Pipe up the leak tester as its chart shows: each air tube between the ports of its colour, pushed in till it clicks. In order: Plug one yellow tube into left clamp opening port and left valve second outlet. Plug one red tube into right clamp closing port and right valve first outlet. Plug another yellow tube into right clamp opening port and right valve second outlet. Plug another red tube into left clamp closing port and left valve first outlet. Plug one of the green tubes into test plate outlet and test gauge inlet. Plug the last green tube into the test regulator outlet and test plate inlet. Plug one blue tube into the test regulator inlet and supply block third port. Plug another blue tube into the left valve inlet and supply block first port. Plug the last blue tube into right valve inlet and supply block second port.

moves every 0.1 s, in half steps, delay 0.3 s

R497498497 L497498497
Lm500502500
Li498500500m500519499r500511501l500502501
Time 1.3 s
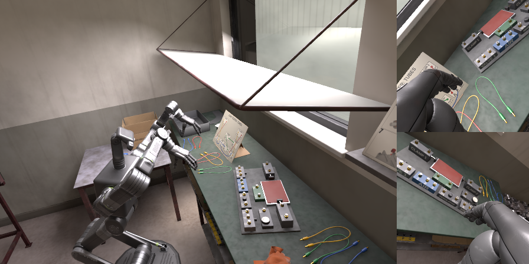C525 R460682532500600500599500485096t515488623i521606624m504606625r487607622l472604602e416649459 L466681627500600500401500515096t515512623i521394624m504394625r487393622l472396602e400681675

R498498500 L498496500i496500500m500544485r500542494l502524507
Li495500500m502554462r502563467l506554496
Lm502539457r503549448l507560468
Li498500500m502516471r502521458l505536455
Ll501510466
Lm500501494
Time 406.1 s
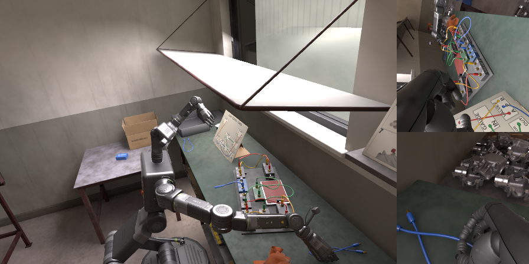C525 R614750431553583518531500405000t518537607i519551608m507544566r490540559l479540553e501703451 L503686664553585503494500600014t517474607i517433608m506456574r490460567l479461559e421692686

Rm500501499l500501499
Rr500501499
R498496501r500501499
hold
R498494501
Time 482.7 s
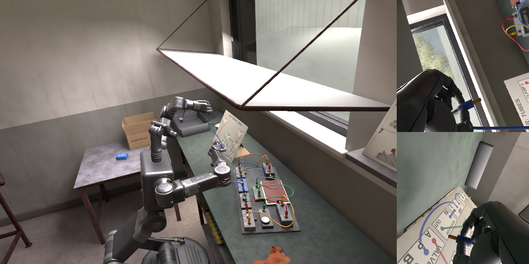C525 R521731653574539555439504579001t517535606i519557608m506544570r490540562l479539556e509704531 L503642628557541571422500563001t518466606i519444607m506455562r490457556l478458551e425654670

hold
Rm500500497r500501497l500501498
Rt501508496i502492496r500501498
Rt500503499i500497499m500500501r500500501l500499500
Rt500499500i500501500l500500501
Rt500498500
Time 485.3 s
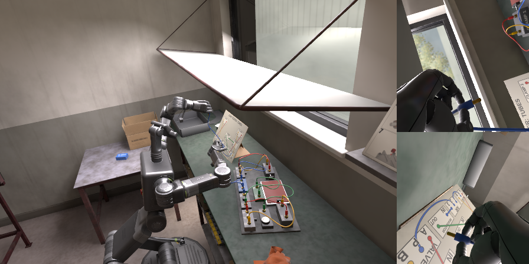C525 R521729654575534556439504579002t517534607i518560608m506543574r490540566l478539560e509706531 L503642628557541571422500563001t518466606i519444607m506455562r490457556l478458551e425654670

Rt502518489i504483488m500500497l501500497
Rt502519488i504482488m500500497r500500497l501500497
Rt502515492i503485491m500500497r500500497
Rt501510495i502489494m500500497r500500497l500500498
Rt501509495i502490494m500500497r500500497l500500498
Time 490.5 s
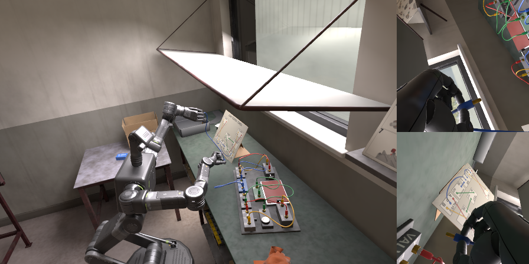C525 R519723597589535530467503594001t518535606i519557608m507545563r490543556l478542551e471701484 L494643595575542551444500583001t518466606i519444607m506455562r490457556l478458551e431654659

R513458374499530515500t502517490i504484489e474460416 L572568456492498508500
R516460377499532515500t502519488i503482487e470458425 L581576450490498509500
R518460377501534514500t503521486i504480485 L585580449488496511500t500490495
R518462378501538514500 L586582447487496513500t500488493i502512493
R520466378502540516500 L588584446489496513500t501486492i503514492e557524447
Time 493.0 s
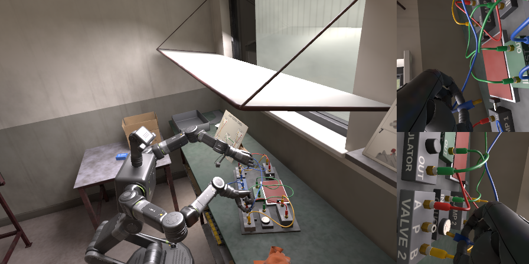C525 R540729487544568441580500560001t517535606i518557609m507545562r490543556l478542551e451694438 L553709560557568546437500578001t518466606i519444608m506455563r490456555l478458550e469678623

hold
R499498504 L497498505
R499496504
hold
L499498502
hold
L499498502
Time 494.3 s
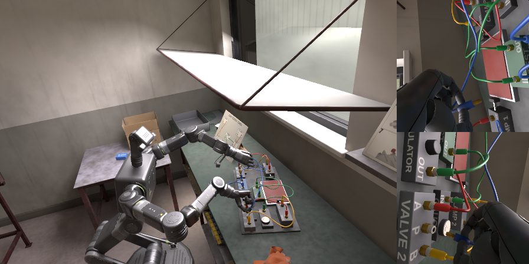C525 R540730487544568441580500560001t517535606i518557609m507545562r490543556l478542551e451695439 L554710560557568546437500578001t518466606i519444608m506455563r490456555l478458550e469678623

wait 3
R493508506
R490516509
R487520507 Lt502491495r500501501l501500501
R491516504
R495510503
Rt502513494i503487492m500500501
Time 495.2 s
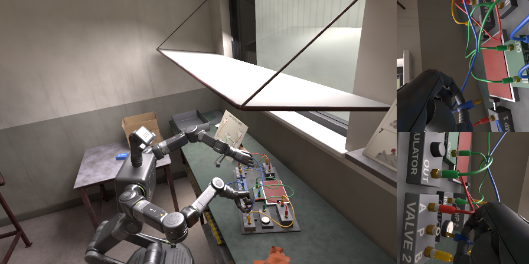C525 R539732488544568441580500560001t517535606i518557609m507545562r490543556l478542551e451696439 L554710560557568546437500577001t518466606i519444608m506455563r490456555l478458550e469678623

R499500502t502515492i503485490
Rt502517490i504483488
Rt502519489i504481487
Rt503521487i505479485
Rt503522486i505478484
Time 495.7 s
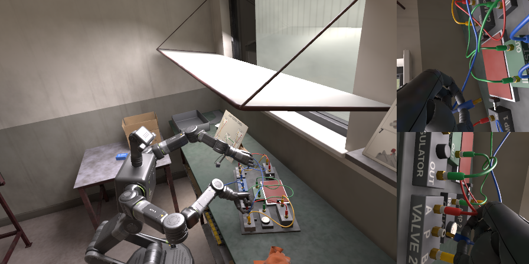C525 R539734488544568442580500560000t517536606i519557609m507545562r490543556l478542551e452697439 L554710560557568546437500577001t519466606i519444608m506455563r490457556l478458551e469678623

hold
hold
hold
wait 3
R498502500
R500508498
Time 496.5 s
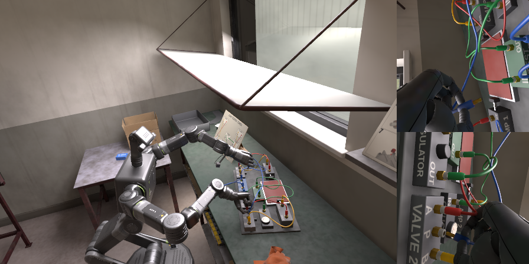C525 R538734488544568442580500560000t517536606i518557609m507545562r490543556l478542551e452697439 L554710560557568546437500578001t519466606i519444608m506455563r490457556l478458551e469678623

R500512498
R498512499
R495508503
R493506506
R492504510
R490504511
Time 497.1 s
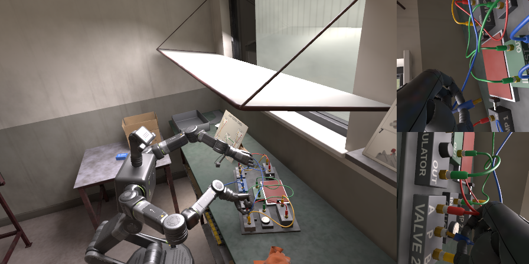C525 R539735488544568442580500560000t517536607i518557609m507545562r490543556l478542551e451698438 L553709560557568546437500577001t519466606i519444608m506455563r490457556l478458551e469678623

R488506511
R488508511
R490508511
hold
hold
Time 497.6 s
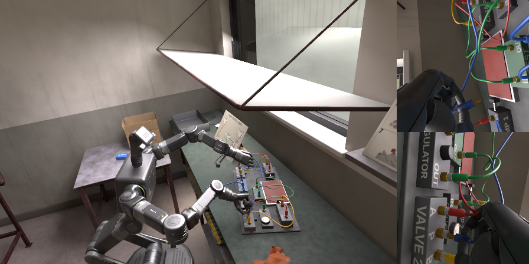C525 R538735489544568442580499560000t516536607i518557610m507545562r490543556l478542551e452698439 L554710560557568546437500578001t519466606i519444608m506455563r490457556l478458551e469678623

hold
hold
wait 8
R491506506
R491504504
R491510504
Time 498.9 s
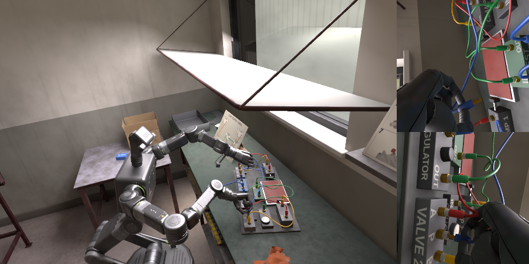C525 R538735489544568441580499560000t516536607i518557610m507545562r490543556l478542551e452698439 L554710560557568546437500577001t519466606i519444608m506455563r490457556l478458551e469678623

R491520504t505523485i506477482
R491530504
R488536503
R490540500
R491542498
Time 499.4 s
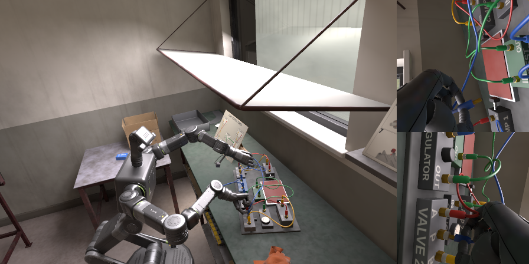C525 R537736490545568442580499560000t515536607i518558610m507545562r490543556l478542551e452698439 L553709560557568546437500577001t519466606i519444608m506455563r490457556l478458551e469678623

R495540495
R497536497
hold
hold
hold
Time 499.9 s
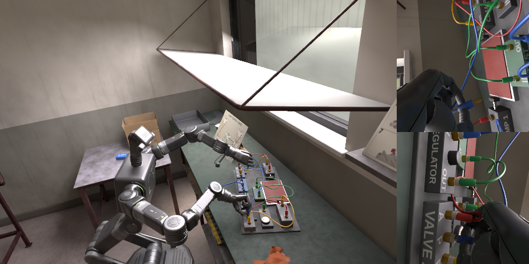C525 R537739491545568442580498560000t513536606i518558610m507545562r490544556l478542551e452700439 L553709561557568546437500577001t519466606i519444608m506455563r490457556l478458551e469678623

hold
hold
hold
hold
hold
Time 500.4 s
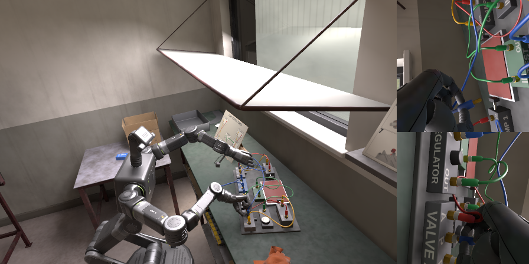C525 R537739490545568442580498560000t513536606i518558610m507545562r490544556l478542551e452701439 L553710560557568546437500578001t519466606i519444608m506455563r490457556l478458551e469678623

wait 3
Re500500502
R498512499
R498502500t507522485
R498500500t506516490i504483487m500499503r500499502l500499501
Rt504504498i501495495m500498507r500498506l501498506
R496500501t504496500i500505498m500499506r500496507l501498505
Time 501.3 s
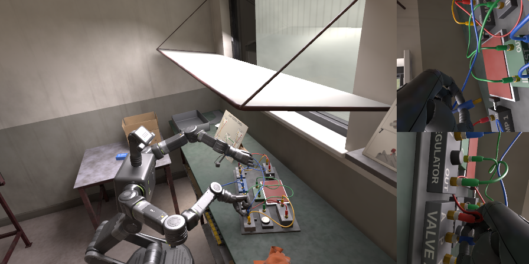C525 R537739490545568442580499560000t514536606i518557610m507545562r490544556l478542551e452699439 L553709560557568546437500577001t519466606i519444608m506455563r490457556l478458551e469678623

Rt503494500i499507498m500499505r500498508l501499507
Rt502494501i499507499m500500502r500500506
Rt500497500m500500502r500501505l500500502
Rm500500504r500501504l500500501
hold
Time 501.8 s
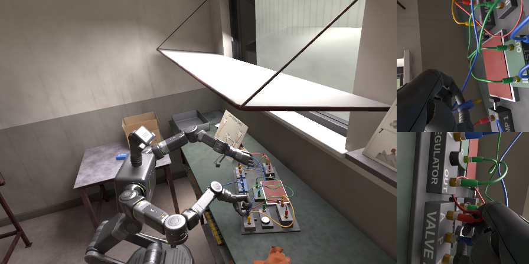C525 R536739491544568442580499560007t518531606i518563608m507543570r490540564l479539558e452699439 L553709560557568546437500577001t519466606i519444608m506455563r490457556l478458551e469678623

R503494497
R505488495i500499500r500500501
R506484492i500498500
R504482493
Ri500498500r500500499
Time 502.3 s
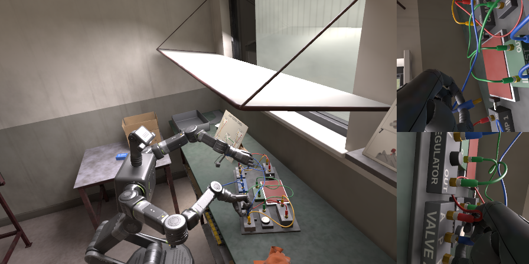C525 R537738491544568442580500560010t518530606i517566607m507543574r490540568l479539560e452699439 L553709560557568546437500577001t519466606i519444608m506455563r490457556l478458551e469678623

R501490496
hold
Rt500504500i501495500
hold
Rt500504500i501495500
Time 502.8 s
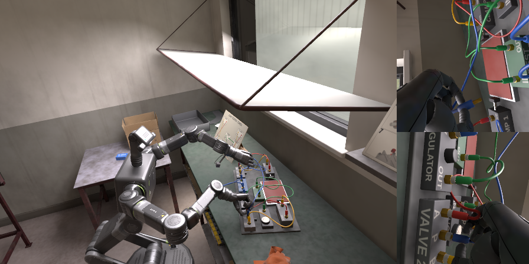C525 R537737490544568441580500560009t518530606i518564608m507543574r490540567l479539560e452698439 L554709560557568546437500578001t519466606i519444608m506455563r490457556l478458551e469678623

Ri500495500
Rt500501500i500495500
Rt500498500i500499500
Rt501507496i502491495m500500499r500501498l500500499
Rt502517491i504484490m500500497r500500497l501500497
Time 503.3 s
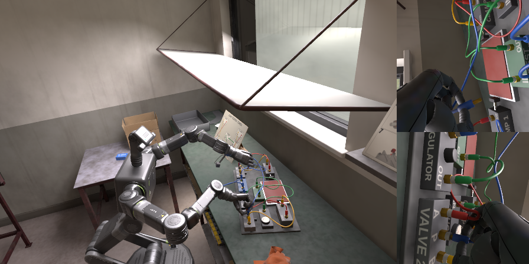C525 R537736490544568441580500560002t517534607i518558608m507543574r490540567l479539560e452698439 L554709560557568546437500577001t519466606i519444608m506455563r490457556l478458551e469678623

Rt503522487i505480486r500500497
Rm500500497r500500497l501500497
Ri505480486m500500497r500500497
Rt503521486i505479485m500500497r500500497l500500498
Rm500500497r500500497l500500498
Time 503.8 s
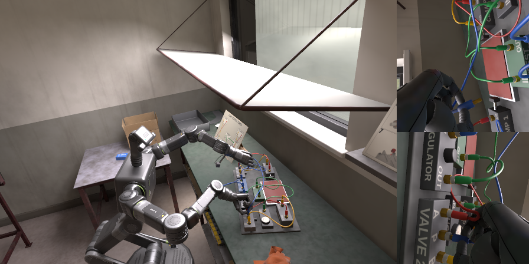C525 R537736490544568441580500560000t518535606i518557608m507543571r490540563l479539557e452698439 L554709560557568546437500577001t519466606i519444608m506455563r490457556l478458551e469678623

hold
Rt503522486m500500497r500501497l500501498
hold
Rm500500497l500501498
Rm500501498r499501499
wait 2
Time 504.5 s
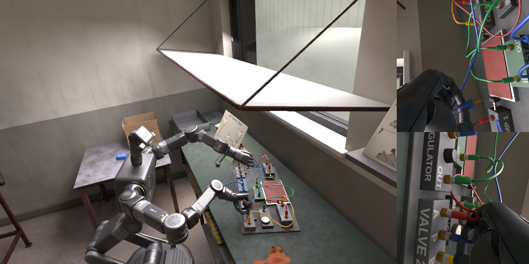C525 R537736490544568441580500560000t518535607i518557608m507543564r490541557l478541552e452698439 L554710560557568546437500577001t519466606i519444608m506455563r490457556l478458551e469678623

Rm500501499r500501499l500501499
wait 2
R500504498
R498514499
R496522499
R495530497
R495536497
R495538495
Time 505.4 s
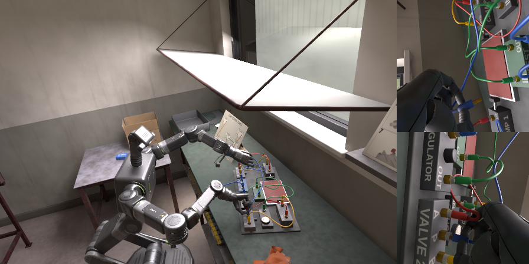C525 R537737490545568441580499560001t517535606i518557608m507545563r490542556l478542551e452698439 L553709560557568546437500577001t519466606i519444608m506455563r490457556l478458551e469678623

R499532496
R501530496
hold
hold
hold
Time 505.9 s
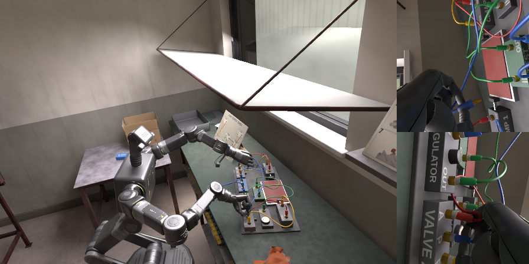C525 R537739490545568442580498560001t514535605i518557609m507545563r490542556l478542551e452700439 L553709560557568546437500578001t519466606i519444608m506455563r490457556l478458551e469678623

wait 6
R500516498
R498504500
R498498500
R498496500
R498498500
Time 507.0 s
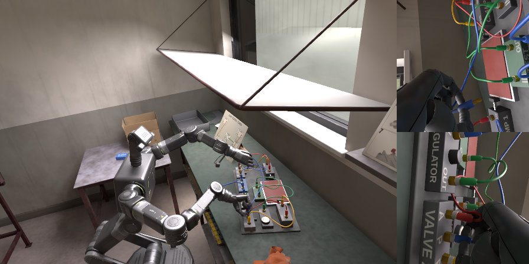C525 R537739490544568442580499560001t515535606i518557609m507545563r490542556l478542551e452700439 L553710560557568546437500577001t519466606i519444608m506455563r490457556l478458551e469678623

R498500500i505479484r500501500
Rt504515491i503485489m500499503r500500502l500499501
Rt503503498i501499496m500498507r500499504l501498505
Rt502493500i499509498m500499507r500499506
Rt501492501i498510499m499500506r500499505l501499506
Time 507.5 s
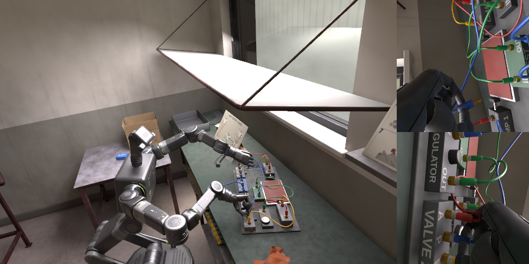C525 R537738490544568442580500560001t515535606i519557609m507545563r490543557l478541551e452699439 L554709560557568546437500577001t519466606i519444608m506455563r490457556l478458551e469678623

Rt501491502i498510501m499500506
Rt500496500i499506500m500500504r500500504l500499502
Ri499504500r500500505l500500502
Rt500501499r500500505l500500501
Ri500500501r500499505
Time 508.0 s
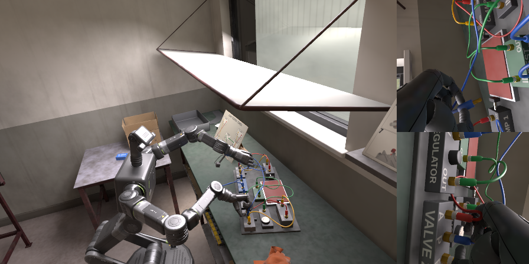C525 R537738490544568442580500560015t517526607i517569607m506543574r490541563l479539559e452700439 L553709560557568546437500577001t519466606i519444608m506455563r490457556l478458551e469678623

Ri500498500
Ri500497500
Ri500497500
Rr500501500
Ri500498500
Ri500498500r500501499
hold
R498498499 L496496501499498502500
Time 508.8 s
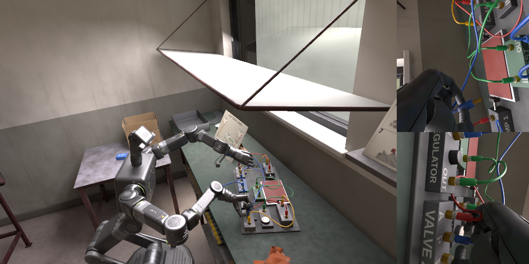C525 R537739490544568442580500560013t517527606i517567608m506543574r490540568l479539560e452700439 L553709560557568546437500577001t519466606i519444608m506455563r490457556l478458551e469678623

R489486498e497486497 L485490499497494503500
R481468496r499500500 L475482500493490506500
R470446493r499501499 L464478502488484509500
R459426491 L458480512484476512500
R448408490501500498500 L455490525484466512500
R440400481503500495500r501500500 L459508534487458513500
R439406453506498492500e436470447 L472540527495452512500t501489494e507502478
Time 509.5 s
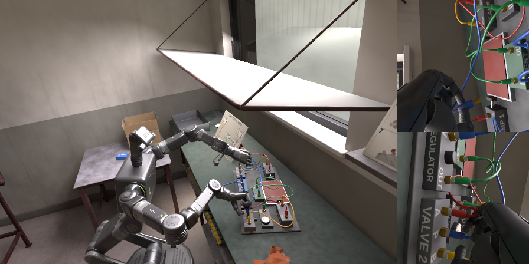C525 R533732489544568441580500560013t517527606i517567608m506543574r489540567l478539560e449695436 L548707560550573547430501572001t519466606i519444608m506455563r490457556l478458551e468676624

R440414422508498490500i500501500e412480433 L485568514504450507500t502487493i502511493e514510454
R440420401510500489500 L496578501515452501500t502485492i502513492
R441422397509500487500 L501570494519460495500t502483490i503515491
R442424397507500488500 L501558496519470493500t502481488i504516489
R442426397507500488500 L500550498517478492500t502483490i503516490
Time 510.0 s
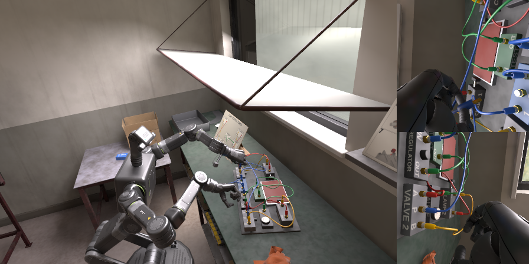C525 R519710478549568445579492561013t517527606i517567608m506543574r490541567l478539560e431689422 L540716566524579556409498541001t519465606i519444607m506455563r490457556l478458551e470677617

R442426397507500488500 L499538502513484493500t501485491i503514491r500500499
R443426398505500488500 L498528500509490494500t501490494i502510494m500499499r500499499l500500499
R446426396503502487500 L499514502505494497500t501491496i502508496
R451424397503502487500
R459420397501502487500 Lt500491495m500501501
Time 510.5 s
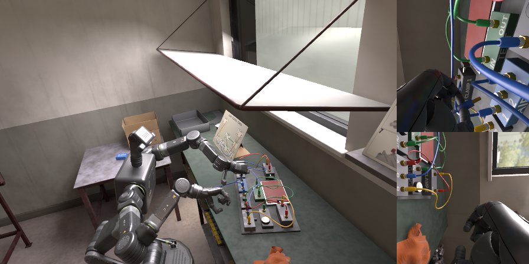C525 R505691452556566450577479560013t517527606i517567608m506543574r490541567l478539560e404693411 L540728566514569571402500520000t519465606i519444607m506455563r490457556l478458551e472683605

R473416406500504490500
R516424437496504491500
R560436475494504491500
R597472520492504492500e577468514
R611506554490506492500e578468518
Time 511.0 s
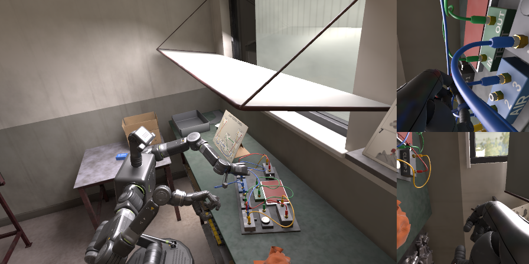C525 R496672426562560450576471558013t517527606i517567608m506543574r490541567l478539560e395695410 L540729566514568572402500518001t519466606i520444608m506455563r490456555l478458550e473683605

R613530570490506492500
R610540575488504493500
R606550574488504493500
R606554575488504495500
R606558575490504494500
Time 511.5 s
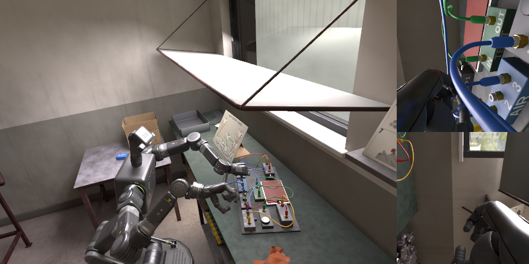C525 R521670433563553444576470557014t517527606i517567608m506543574r490541567l478539560e415688415 L541730566513568572402500518001t519466606i520444608m506455563r490456555l478458550e473683605

R602558574490502494500e591502552
R592556568491502496500e583506554
R577546558
R565542548498500499500
R552534539
